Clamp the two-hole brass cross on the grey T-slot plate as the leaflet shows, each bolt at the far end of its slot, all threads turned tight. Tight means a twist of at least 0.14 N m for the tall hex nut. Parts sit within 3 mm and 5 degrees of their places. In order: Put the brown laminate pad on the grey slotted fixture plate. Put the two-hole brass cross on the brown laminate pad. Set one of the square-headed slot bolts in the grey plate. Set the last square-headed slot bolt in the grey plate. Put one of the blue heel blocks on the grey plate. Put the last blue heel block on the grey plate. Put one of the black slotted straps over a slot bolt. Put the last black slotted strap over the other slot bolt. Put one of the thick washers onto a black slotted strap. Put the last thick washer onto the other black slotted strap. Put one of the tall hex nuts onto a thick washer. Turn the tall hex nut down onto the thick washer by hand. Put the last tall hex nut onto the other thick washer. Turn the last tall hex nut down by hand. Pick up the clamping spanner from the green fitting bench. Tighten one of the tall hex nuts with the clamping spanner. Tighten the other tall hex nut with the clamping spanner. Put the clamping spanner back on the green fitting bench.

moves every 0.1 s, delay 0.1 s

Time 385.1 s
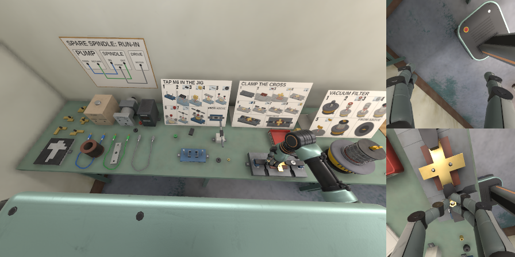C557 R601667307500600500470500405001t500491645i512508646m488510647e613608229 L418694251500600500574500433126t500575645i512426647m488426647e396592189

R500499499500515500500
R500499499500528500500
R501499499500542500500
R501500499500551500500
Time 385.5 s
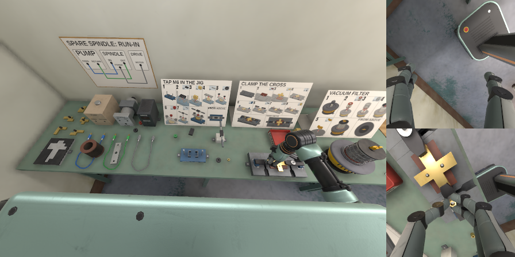C557 R602667307500600500443500418001t500490645i512508646m488510647e613608229 L418694251500600500574500433126t500575645i512426647m488426647e396592189

R501500499500554500500
R501499499500554500500t500508497i500495498m500492497
R500499499500553500500t500509497i500494498m500491497
R500499499500553500500t500509496
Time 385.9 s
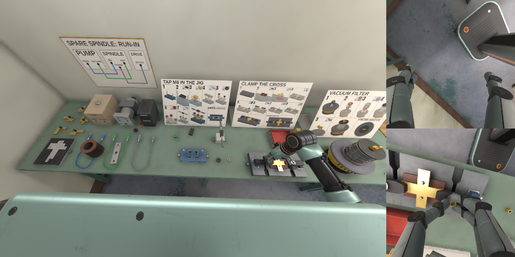C557 R602667307500600500401500485001t500491645i512508646m488510647e614607229 L418694251500600500574500433126t500575645i512426647m488426647e396592189

R500499498500554500500
R500500499500553500500i500493497m500491496
R499500499500554500500
R499500499500553500500
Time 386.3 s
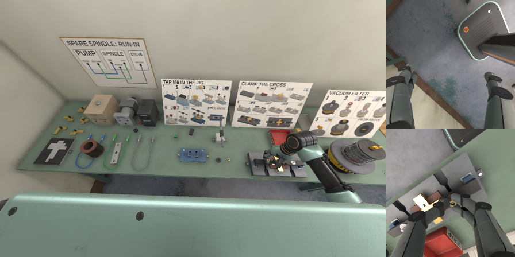C557 R602667306500600500422500562000t500491645i512508646m488509647e615607228 L418694251500600500574500433126t500575645i512426647m488426647e396592189

R499500500500553500500
R499499500500553500500
R500499500500553500500
R500500500500554500500
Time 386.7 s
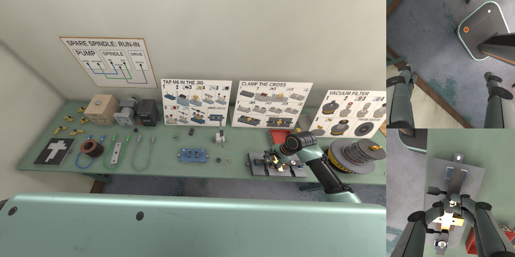C557 R601667306500600500490500600000t500491645i512508646m488509647e614607228 L418694251500600500574500433126t500575645i512426647m488426647e396592189

R499500501500554500500
R499499501500553500500
R500500501500553500500
R500500501500553500500
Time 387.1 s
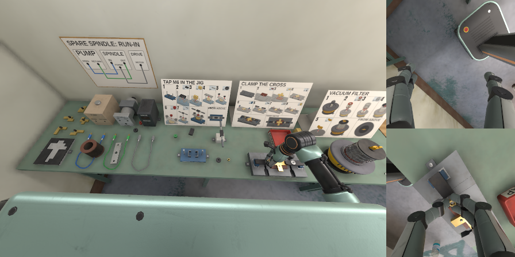C557 R601667306500600500566500575001t500490645i512507646m488509646e614608228 L418694251500600500574500433126t500575645i512426647m488426647e396592189

R500499502500553500500
R500500502500553500500
R500500502500553500500
R501500501500555500500
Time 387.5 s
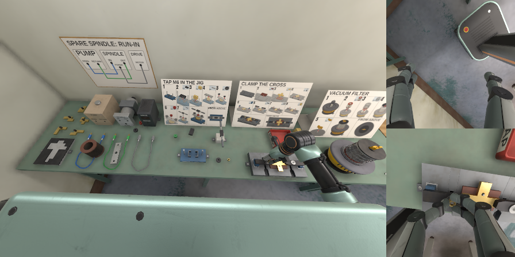C557 R600667307500600500600500504000t500490645i512507646m488508646e613609228 L418694251500600500574500433126t500575645i512426647m488426647e396592189

R501500501500553500500
R501500501500547500500
R501500501500535500500
R501500501500521500500
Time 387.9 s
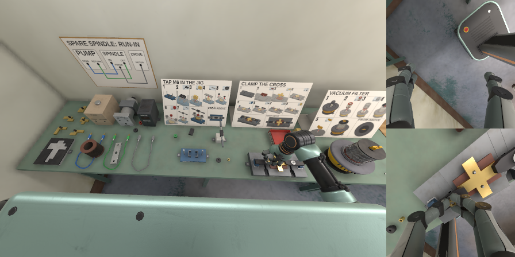C557 R601667307500600500577500436000t500490645i512507646m488508646e613609229 L418694251500600500574500433126t500575645i512426647m488426647e396592189

R500500500500508500500
R500500500500502500500
Rt500509496i500496498m500494498
Rt500507497i500497499m500495499
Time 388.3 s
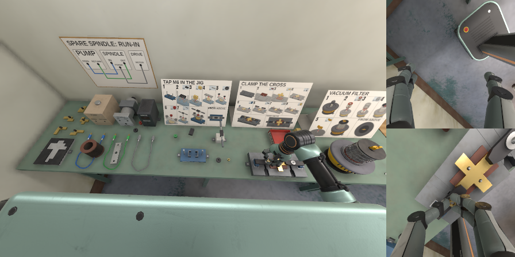C557 R601667307500600500568500426000t500490645i512507646m488508646e613609229 L418694251500600500574500433126t500575645i512426647m488426647e396592189

Rt500504498i500499499m500498499
Rt500501500i500499500m500499500
Rt500499500i500501500m500501500
Rt500497500i500502500m500503500
Rt500496500i500504500m500504500
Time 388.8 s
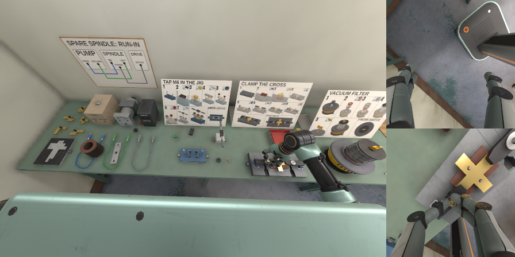C557 R601667307500600500568500426003t500489646i512508646m488509647e613609229 L418694251500600500574500433126t500575645i512426647m488426647e396592189

Rt500494500i500507500m500507500
Rt500496500i500508500m500507500
Ri500508500m500507500
Ri500504501
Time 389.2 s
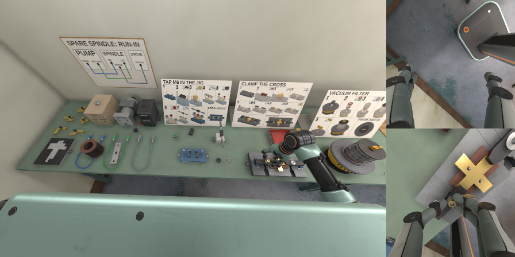C557 R601667307500600500568500426014t500483646i512514646m488514646e612609229 L418694251500600500574500433126t500575645i512426647m488426647e396592189

Ri500500501m500500501
R500499500500494500500
R499499499500485500500i500498500m500498500
R499499499500472500500
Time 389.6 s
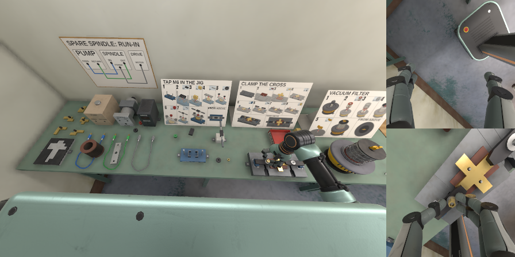C557 R601668307500600500570500429017t500483646i512517647m488518647e612609229 L418694251500600500574500433126t500575645i512426647m488426647e396592189

R499499499500458500500
R500499498500450500500
R500499498500447500500
R500499498500446500500
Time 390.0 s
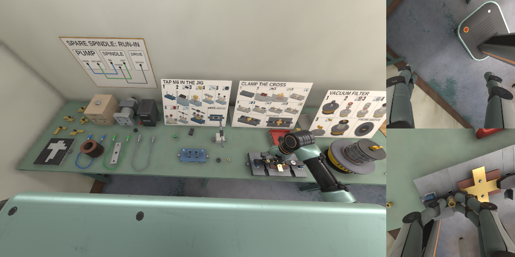C557 R601667307500600500598500479016t500483646i512516647m488516646e613609229 L418694251500600500574500433126t500575645i512426647m488426647e396592189

R500500498500447500500
R500500498500447500500
R501499499500447500500
R501499499500447501500
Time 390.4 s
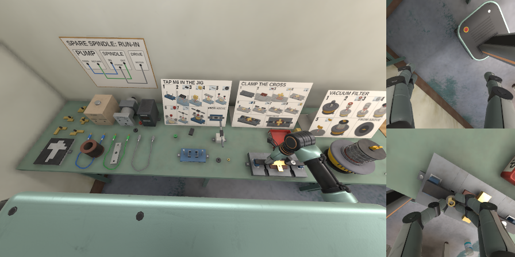C557 R601667306500600500582500557016t500483646i512516647m488516646e613608228 L418694251500600500574500433126t500575645i512426647m488426647e396592189

R501500499500447501500
R501500499500448500500
R501499500500447500500
R501499500500446500500
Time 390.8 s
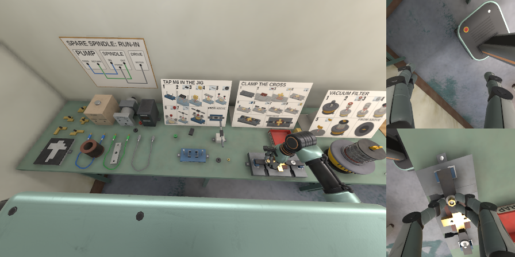C557 R601668306500600500516500599016t500483646i512516647m488516646e614607228 L418694251500600500574500433126t500575645i512426647m488426647e396592189

R501499500500446500500
R501499500500447500500
R501499501500446500500
R501500501500447500500
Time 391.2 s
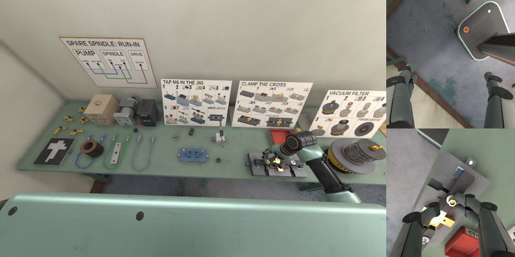C557 R602667306500600500439500579016t500483646i512516647m488516646e614607228 L418694251500600500574500433126t500575645i512426647m488426647e396592189

R500500501500447500500
R500499501500447500500
R500499501500447500500
R500499501500447500500
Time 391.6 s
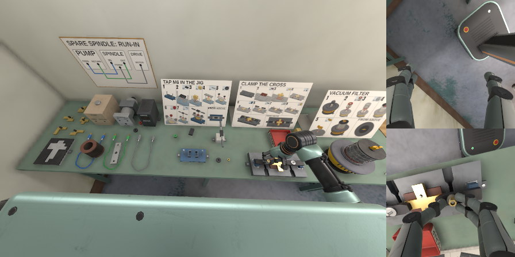C557 R602667307500600499401500510016t500483646i512516647m488516646e614608229 L418694251500600500574500433126t500575645i512426647m488426647e396592189

R499500501500446500500
R499500501500446500500
R499499501500446500500
R499499500500454500500
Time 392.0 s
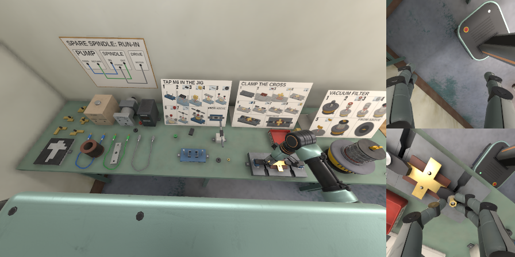C557 R602667307500600499424500435016t500483646i512516647m488516646e613608229 L418694251500600500574500433126t500575645i512426647m488426647e396592189

R499499500501465500500
R499500500500479500500
R499500500500491500500
hold
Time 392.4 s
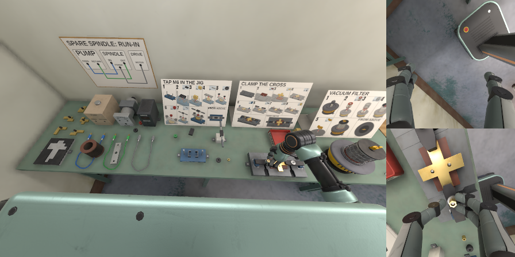C557 R602667307500600500469500405016t500483646i512516647m488516646e613609229 L418694251500600500574500433126t500575645i512426647m488426647e396592189

R500499499
hold
Rt500506500i500494500m500495500
hold
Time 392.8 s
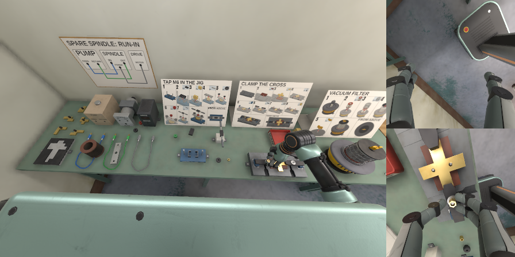C557 R602667307500600500470500405016t500483646i512516647m488516646e613609229 L418694251500600500574500433126t500575645i512426647m488426647e396592189

Rt500506500i500494500m500495500
Rt500506500m500498500
Rt500502499i500498499
Rt500505497i500495497m500496498
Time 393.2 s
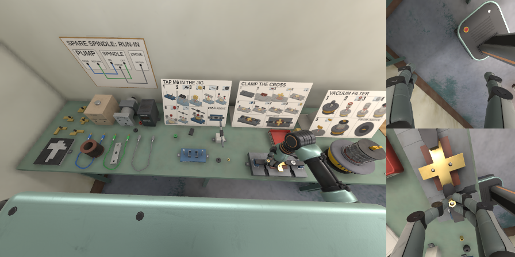C557 R602667307500600500470500405006t500489646i512511648m488513647e613608229 L418694251500600500574500433126t500575645i512426647m488426647e396592189

Rt500508495i500492496m500493497
Rt500510496i500491497m500492497
R500499500500505500500t500509496
R500499500500515500500
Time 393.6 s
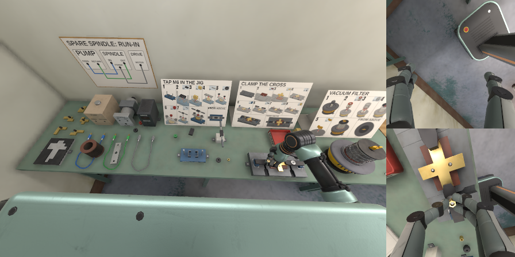C557 R601668307500600500470500405005t500490645i512511647m488513647e613609229 L418694251500600500574500433126t500575645i512426647m488426647e396592189

R501499501500529500500
R501499500500543500500
R501499500501550500500
R500499500501553500500
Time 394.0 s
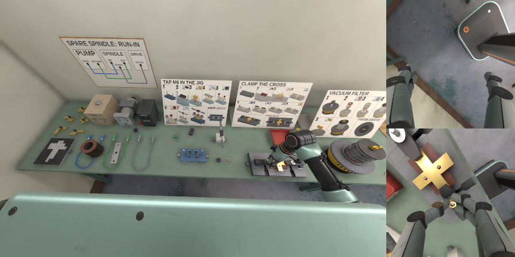C557 R602667307500600499434499425004t500490645i512508647m488514647e613608229 L418694251500600500574500433126t500575645i512426647m488426647e396592189

R500499500500553500500
R500499501500554499500i500498498m500487495
R500499501500546499500
R499499500501531500500i500503501
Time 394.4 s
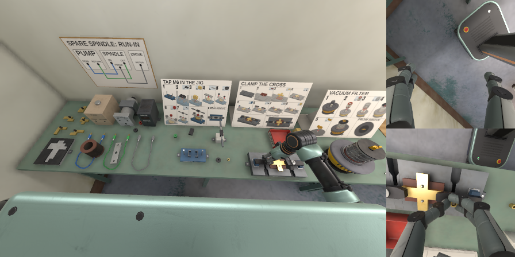C557 R602667307500600499400500496001t500492644i512503644m488515648e614608229 L418694251500600500574500433126t500575645i512426647m488426647e396592189

R499499501501521500500t500508497m500487495
R499499501500517500500
R499499501500518500500
R500500501500496500500t500508496i500504502
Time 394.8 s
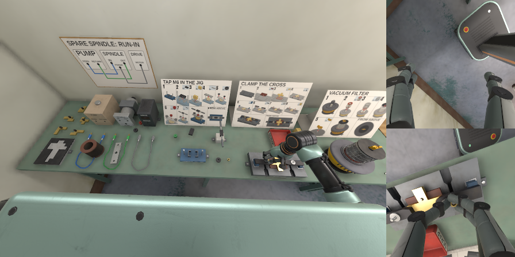C557 R602667307500600500406500534000t500492645i512503644m488514647e614607229 L417694251500600500574500433126t500575645i512426647m488426647e396592189

hold
hold
hold
hold
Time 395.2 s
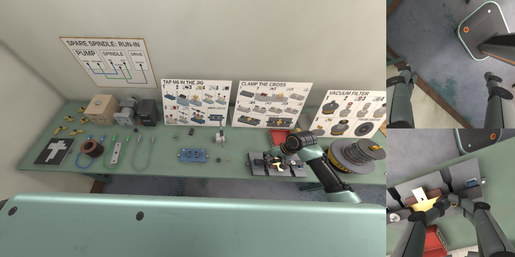C557 R602667307500600500405500531000t500492645i512503644m488514647e615607228 L418694251500600500574500433126t500575645i512426647m488426647e396592189

Rt500505498i500503502m500492497
Rt500501499i500501500m500498499
Rt500499500m500501500
Rt500498500i500503500m500503500
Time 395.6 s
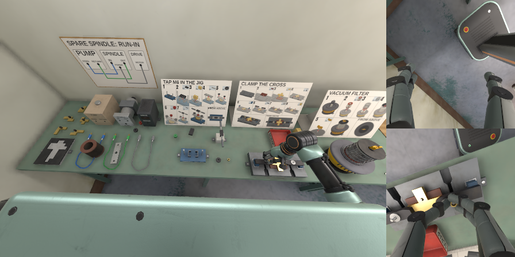C557 R602667307500600500405500531001t500491645i512503644m488515647e615607229 L418694251500600500574500433126t500575645i512426647m488426647e396592189

Rt500497500i500504500m500504500
Rt500495500i500508501m500505500
Rt500495500i500512502m500501499
Rt500496500i500513503m500498499
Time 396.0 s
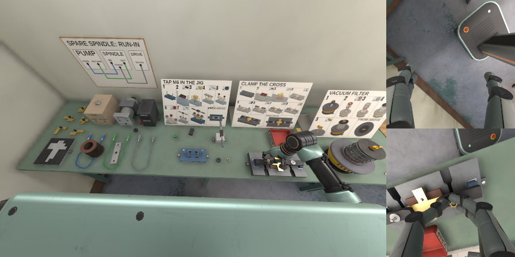C557 R602668306500600500405500531009t500487645i512507643m488519647e614607228 L418694251500600500574500433126t500575645i512426647m488426647e396592189

R499499501500496500500i500512503
R499499501500488499500i500509503
R500499500500479499500t500499501i500501501
R500499500500466500500i500497500
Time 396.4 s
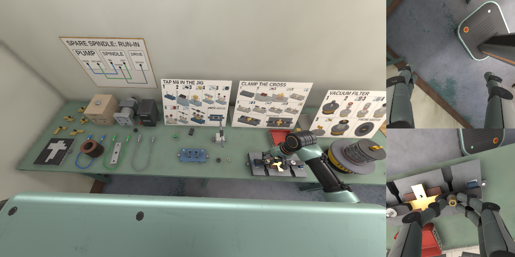C557 R602667307500600500402500518018t500484645i512521647m488517647e614608228 L418694251500600500574500433126t500575645i512426647m488426647e396592188

R499499500500457500500i500496499
R499499500500454500500
R499499500500455500500i500498500
R499499500500465500500i500499500
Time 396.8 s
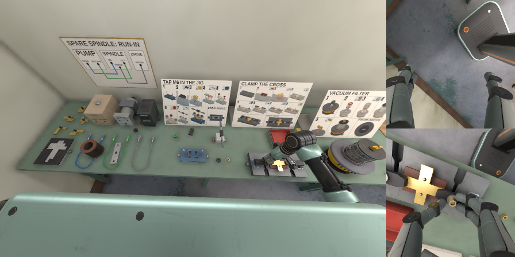C557 R602667307500600500410500457017t500483646i512517647m488517647e614608229 L418694251500600500574500433126t500575645i512426647m488426647e396592189

R499499500500477500500
R500499500500490500500
R500499500
hold
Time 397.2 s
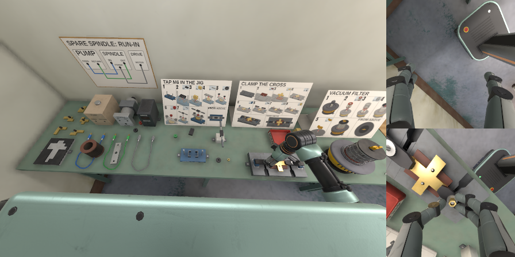C557 R602667307500600500426500432017t500483646i512516647m488517647e614608229 L418694251500600500574500433126t500575645i512426647m488426647e396592189

hold
Rt500506500i500495500m500495500
hold
Rt500506500i500495500m500495500
Rt500506500i500494500m500495500
Rt500501500i500494500m500499500
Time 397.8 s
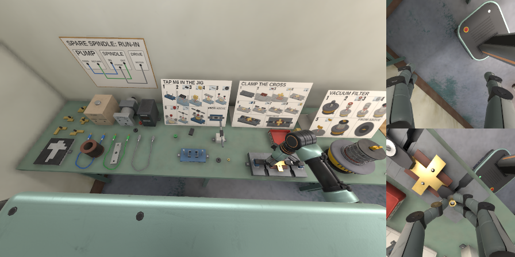C557 R602667307500600500426500433007t500488646i512512647m488513647e614608229 L418694251500600500574500433126t500575645i512426647m488426647e396592189

Rt500504498i500498499m500497499
Rt500507496i500497498m500494497
Rt500509496m500493497
R500499500500502500500t500507497
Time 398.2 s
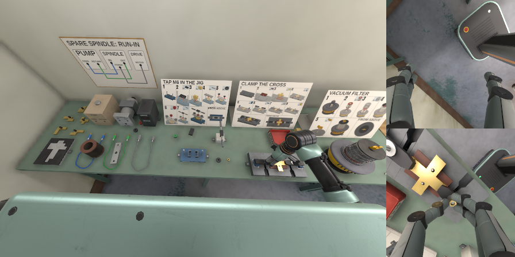C557 R602667307500600500426500433004t500490646i512509647m488512647e614608229 L418694251500600500574500433126t500575645i512426647m488426647e396592189

R500499500500511500500t500507497m500493497
R500499499500523500500i500497498
R500499499501537500500
R500499499501547500500
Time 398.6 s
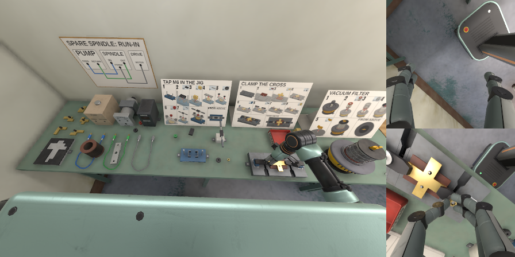C557 R602667307500600500415500447002t500491645i512509646m488511646e614608229 L418694251500600500574500433126t500575645i512426647m488426647e396592189

R500499499500550500500
R500499500500552500500
R499499500500550500500t500508497i500496499m500492497
R499499500500551500500t500509496
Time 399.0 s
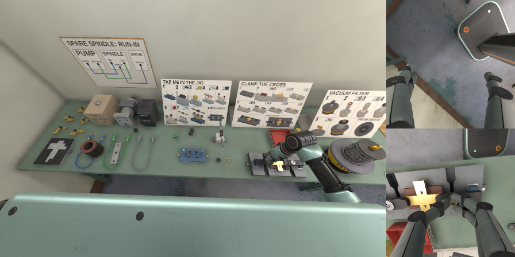C557 R602667307500600500402500518002t500491645i512509646m488511646e614607228 L418694251500600500574500433126t500575645i512426647m488426647e396592189

R499499501500552500500i500496499m500491497
R499499501500551500500m500492497
R499499502500552500500
R499499502501551500500
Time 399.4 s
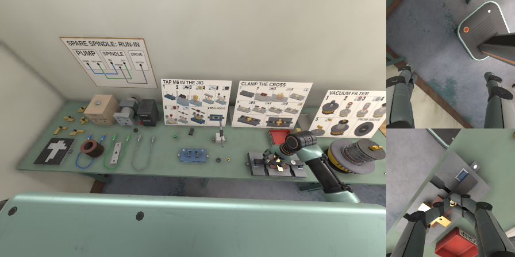C557 R601667306500600499442501582001t500491645i512508646m488510646e614608228 L418694251500600500574500433126t500575645i512426647m488426647e396592189

R499499502501551500500
R500499502500552500500
R500499503500552500500
R500499503500547499500
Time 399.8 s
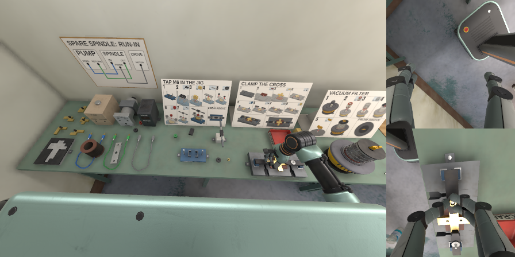C557 R601667306500600499517501599001t500490645i512507646m488511646e614608228 L418694251500600500574500433126t500575645i512426647m488426647e396592189

R501499502500534499500i500499500
R501499502501522500500
R502499502501518500500t500511495i500502500m500491496
R502499501500517500500
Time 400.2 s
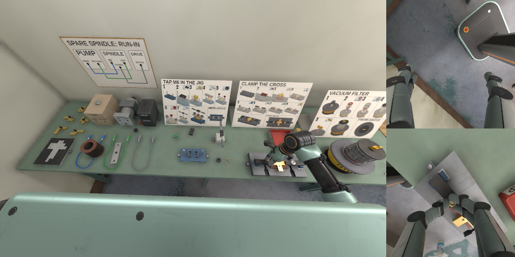C557 R600667306500600500565500576001t500490646i512504645m488511646e613608228 L418694251500600500574500433126t500575645i512426647m488426647e396592189

R502499501500517500500i500499499m500492497
R502499501500521500500
R502499502500534499500
R502499502500541499500
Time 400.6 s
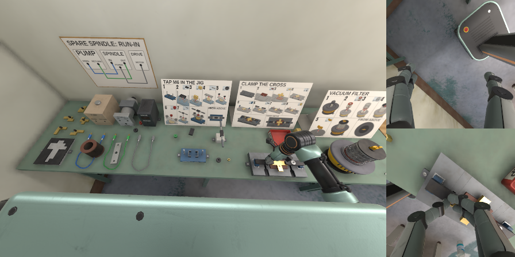C557 R600667306499600500584501554000t500491645i512502643m488511646e614608228 L418694251500600500574500433126t500575645i512426647m488426647e396592189

R502500501500534500500
R502500501500523500500
R503500501500518499500t500510496i500503502
R501500500500493500500
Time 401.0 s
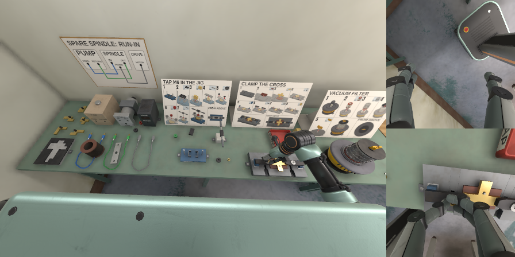C557 R600667307499600500600501508000t500491645i512501643m488512647e613609229 L418694251500600500574500433126t500575645i512426647m488426647e396592189

hold
R501501500
R501501500500500500500
hold
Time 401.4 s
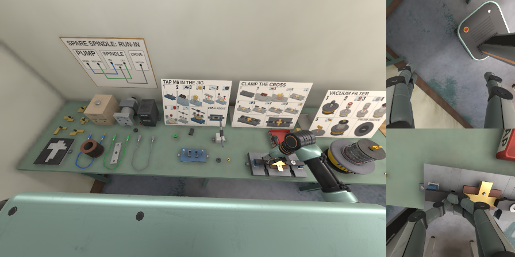C557 R600666307499600500599501514000t500491645i512502644m488512647e613608229 L418694251500600500574500433126t500575645i512426647m488426647e396592189

R500500500
hold
Rt500508496i500500499m500490496
hold
R500500500
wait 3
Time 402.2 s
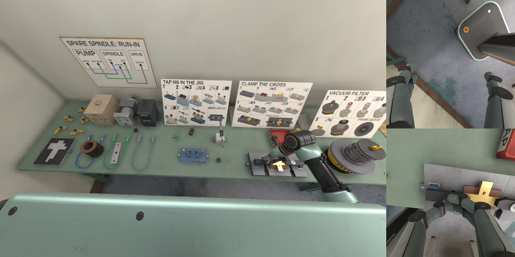C557 R599666307499600500599501514000t500493644i512503643m488512647e613608229 L418694251500600500574500433126t500575645i512426647m488426647e396592189

Rt500505498i500500501m500492497
Rt500501499m500498499
Rt500499500i500501500m500501500
Rt500498500i500503500m500503500
Rt500497500i500504500m500504500
Rt500496500i500506500m500505500
Rt500487501i500515503m500510500
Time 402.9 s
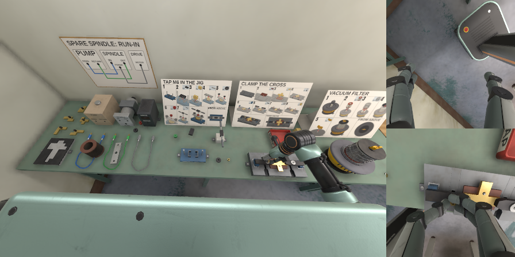C557 R599666307499600500599501514003t500490645i512505643m488515647e613608229 L418694251500600500574500433126t500575645i512426647m488426647e396592189

Rt500489501i500515503m500507500
Rm500503500
hold
Ri500502501m500499500
